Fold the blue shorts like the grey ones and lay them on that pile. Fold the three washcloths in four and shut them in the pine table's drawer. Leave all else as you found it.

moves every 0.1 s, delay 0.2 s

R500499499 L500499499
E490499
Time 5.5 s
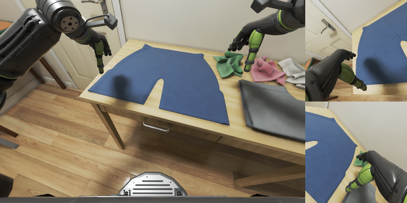C552 R571560345500600500501500600096t515488623i521606624m504606625r487607622l472604602e613504257 L451573359500600500500500400096t515512623i521394624m504394625r487393622l472396602e392558298 E500552

E466496
E432491
E400487
E380484
E375484
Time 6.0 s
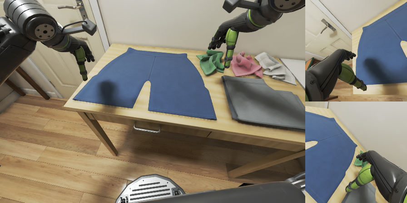C550 R550560355500600500484500599096t515488623i521606624m504606625r487607622l472604602e607505276 L430574349500600500518500402096t515512623i521394624m504394625r487393622l472396602e383559279 E490550

E389486
E417490
hold
hold
hold
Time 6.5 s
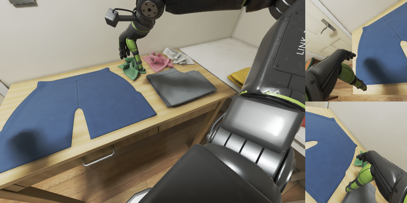C546 R474562363500600500432500574096t515488623i521606624m504606625r487607622l472604602e565506328 L377575292500600500569500427096t515512623i521394624m504394625r487393622l472396602e376560207 E457546

hold
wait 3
E506504
E527519
E558540
E585560
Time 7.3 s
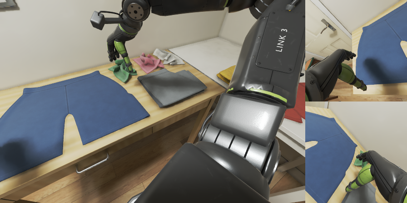C546 R469562362500600500429500571096t515488623i521606624m504606625r487607622l472604602e561506330 L375575287500600500572500430096t515512623i521394624m504394625r487393622l472396602e377560202 E454546

E596568
E585560
E556539
hold
hold
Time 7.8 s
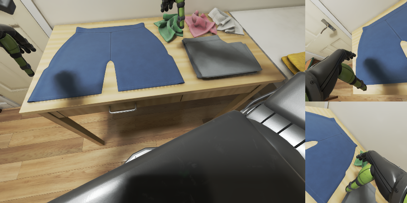C562 R522557367500600500462500593096t515488623i521606624m504606625r487607622l472604602e595501302 L406570334500600500539500408096t515512623i521394624m504394625r487393622l472396602e375555255 E477562

hold
hold
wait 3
R501498499
R504497501501501501500
R508495504502501503500
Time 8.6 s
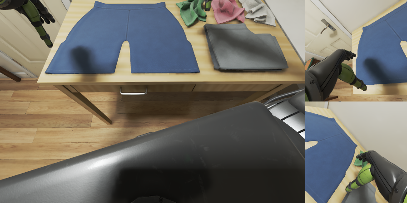C566 R534556365500600500472500596096t515488623i521606624m504606625r487607622l472604602e601500293 L416569343500600500530500405096t515512623i521394624m504394625r487393622l472396602e378554268 E483566

R512492507503502505500
R517491510503503506500e513510493
R522491512504503508500e515513491
R526490513505503509500e519518490
R529491514505504510500e521523490
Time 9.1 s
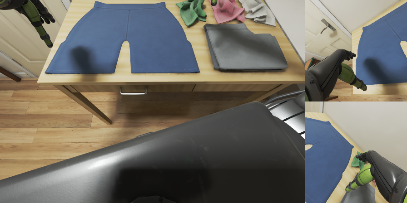C566 R541553369492600504475494597096t515488623i521606624m504606625r487607622l472604602e605504291 L416569343500600500530500405096t515512623i521394624m504394625r487393622l472396602e378554268 E483566

R532492516506504511500e521528490
R534495516506504512500e521533490
R535498517506504513500e520537491
R534503517507504514500e518541493
R532508518507504514500e515545495
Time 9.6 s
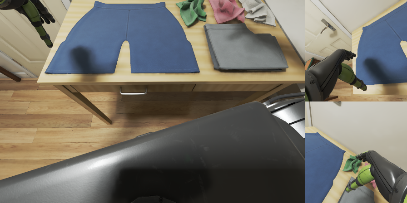C566 R557550378472595515485480597096t515488623i521606624m504606625r487607622l472604602e616518285 L416569343500600500530500405096t515512623i521394624m504394625r487393622l472396602e378554268 E483566

R528513519507503515500e511550499
R522519520507502515500e506552504
R513523521507502514500e501553507
R504528522507501513500e494554512
R494531524507499511500
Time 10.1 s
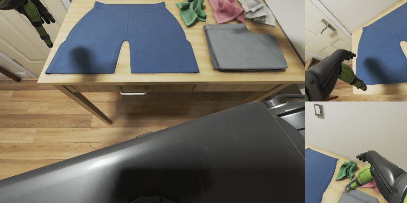C566 R571557390448581529498465594096t515488623i521606624m504606625r487607622l472604602e623544284 L416569344500600500530500405096t515512623i521394624m504394625r487393622l472396602e377554268 E483566

R484535525506497507500
R471538525504495502500
R457540524504492497500
R445538521504488491500e463529535
R437534517504484485500e460519537
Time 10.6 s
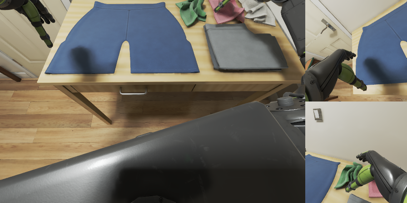C566 R562576404436570532497456590096t515488623i521606624m504606625r487607622l472604602e614572294 L416569343500600500530500405096t515512623i521394624m504394625r487393622l472396602e377554268 E483566

R434527513505481481500e457510538
R432521509507479479500e456503537
R434512505508479477500
R437506502509479477500
R441499500511479477500
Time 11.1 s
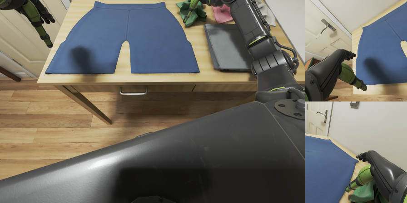C566 R527593411452585520453456577096t515488623i521606624m504606625r487607622l472604602e592581314 L416569343500600500530500405096t515512623i521394624m504394625r487393622l472396602e378554267 E483566

R446495498511479478500
R452490497511481479500
R458487496511483480500
R465486496511484481500
R472486496510486483500
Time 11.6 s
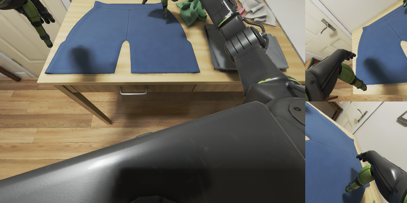C566 R497591411485595526412475540096t515488623i521606624m504606625r487607622l472604602e566571331 L416569343500600500530500405096t515512623i521394624m504394625r487393622l472396602e378554267 E483566

R477486496508488485500
R482487497507491488500
R487488498506493491500e486484504
R492491498505495493500
R495493498503497496500
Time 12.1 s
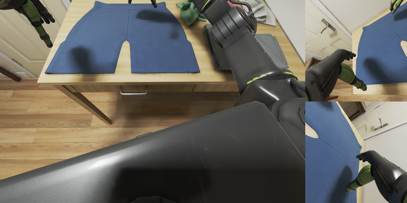C566 R487585411503592538402495519096t515488623i521606624m504606625r487607622l472604602e555563334 L416569343500600500530500405096t515512623i521394624m504394625r487393622l472396602e378554267 E483566

R498497498501498498500
hold
R501499499
hold
hold
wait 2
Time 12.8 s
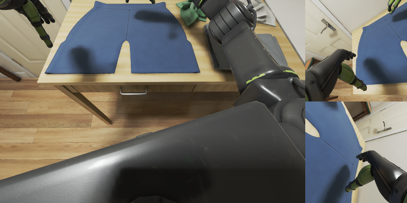C566 R485583411506591542401500515096t515488623i521606624m504606625r487607622l472604602e552559335 L416569343500600500530500405096t515512623i521394624m504394625r487393622l472396602e378554267 E483566

R501498498
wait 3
E498489
E494466
E489444
E488438
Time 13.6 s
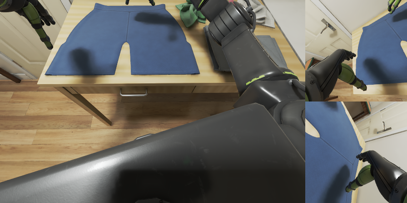C565 R484583410506591542401500514096t515488623i521606624m504606625r487607622l472604602e552560335 L416570342500600500530500405096t515512623i521394624m504394625r487393622l472396602e378555267 E483565

E491454
hold
hold
hold
hold
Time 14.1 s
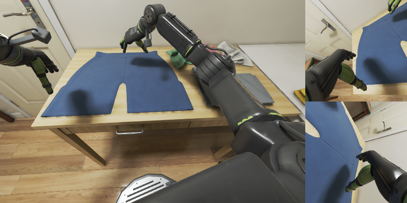C551 R476587406504591542400500509096t515488623i521606624m504606625r487607622l472604602e547564334 L411574335500600500535500406096t515512623i521394624m504394625r487393622l472396602e376558257 E480551

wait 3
B506502503
B516505508
B528508514
B538512519
B546515523
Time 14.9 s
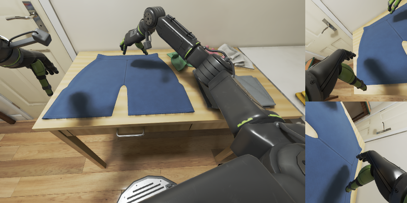C550 R475586406504590542400500509096t515488623i521606624m504606625r487607622l472604602e546564335 L410573335500600501535501406096t515512623i521394624m504394625r487393622l472396602e375559259 E480550

B550516525
B551516525
B549515524
B543513522
B535511518
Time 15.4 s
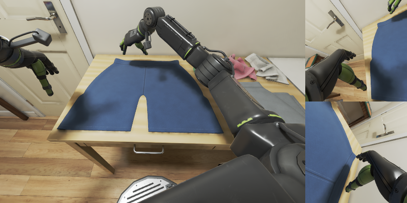C550 R475587406504591542400500509096t515488623i521606624m504606625r487607622l472604602e547564334 L410574335500600500535500406096t515512623i521394624m504394625r487393622l472396602e377559257 E480550

B525508513
B514504507
hold
hold
hold
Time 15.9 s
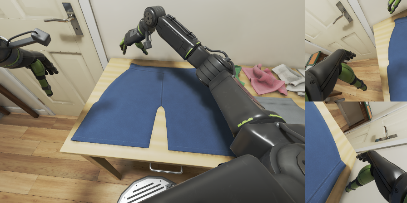C551 R476587405505591542400501509096t515488623i521606624m504606625r487607622l472604602e549564333 L411574334500600500535500406096t515512623i521394624m504394625r487393622l472396602e377558256 E480550

hold
hold
hold
hold
L501498498
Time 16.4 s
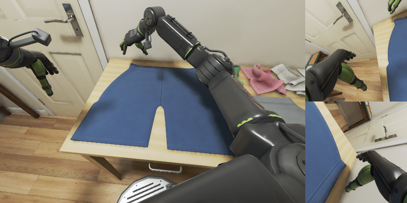C550 R476587406504591542400500509096t515488623i521606624m504606625r487607622l472604602e547564334 L411574335500600500535500406096t515512623i521394624m504394625r487393622l472396602e377558257 E480550

hold
hold
Rt500511501i500489501m500488500r500488500l500491504 L502499497500504500500t500489501i500511501m500512500r500512500l500509504
R500499499 L504499494500508500500
Rt500513501i500487500m500488500r500489500l500493503 L506500491500511500500t500487501i500513500m500512500r500511500l500507503
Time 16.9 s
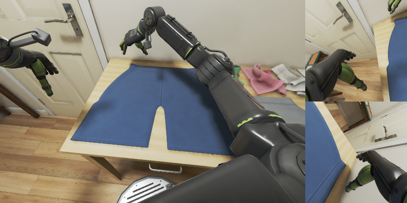C550 R476587406504591542400500509096t515488623i521606624m504606625r487607622l472604602e547564334 L410574335500600500535500406096t515512623i521394624m504394625r487393622l472396602e376558257 E480550

R500499499t500512500i500489500m500488500r500488500l501492503 L507500489500514500500t500488500i500511500m500512500r500512500l501508503
Rt500512500i500488500m500488500r500488500l501486503 L507500488500516500500t500488500i500512500m500512500r500512500l501514503
R500500499t500511500i500488500m500488500r500489500 L507500489500516500500t500489500i500512500m500512500r500512500
R500500499t500504500i500498500m500499500l500494501 L507501489500516500500t500497500i500502500m500501500r500506500l500506501
R500501499t501515498i500493499m500496499r500495500l500497500 L508502489500516499500t501485498i500507499m500503499r500505500l500503500
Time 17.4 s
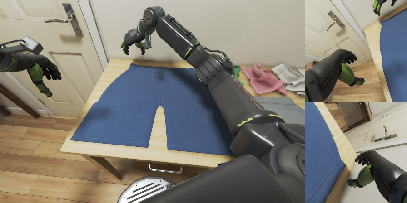C550 R475587406504591542400500509063t515508625i521585625m504586625r488586622l473588609e547564334 L413574330500600500513500401063t515492625i521415625m504414625r488414622l473412609e374560252 E480550

R500501499t500503500i500497500m500496500 L507502489500516499500t500497500i500503500m500504500
R500501499t500502500i500498500m500498500l500498500 L507503490500516500500i500502500m500501500l500502500
R500500499t500512498i500492499m500495499 L507503490500516500500t500489498i500507499m500505499
R500501499t500499500i500501500m500499500 L507503490500516500500t500501500i500499500m500502500
R500501499i500502500 L507504490500515500500i500498500
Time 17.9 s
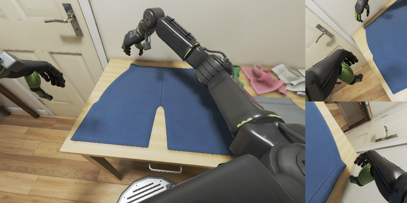C550 R475588406504591542400500509045t515518624i521577625m504579625r488578622l473580609e547564334 L417576325500600500483500402046t515483624i521423625m504421625r488422622l473420609e372562247 E480550

R500502499 L507504490500515500500m500499501
R500502499 L507504490500516500500
R500502499 L507505490500516500500
R499501499t500499500 L507505490500516499500
R499502499 L507506490500516499500
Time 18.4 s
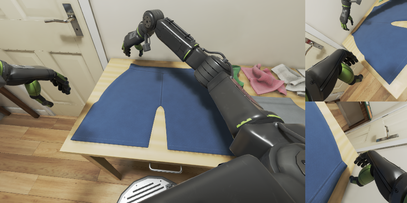C550 R475590406504591542400500509045t515517624i521577625m504577625r488578622l473580609e547565334 L420578320500600500454500411046t515483624i521423625m504423625r488422622l473420609e371565244 E480550

R500503499 L506506490500515500500
R501503499 L506506491500515500500
R500503499 L507506491500516500500e500502499
R500503500 L507507491500516500500
R500503499 L507507491500516500500
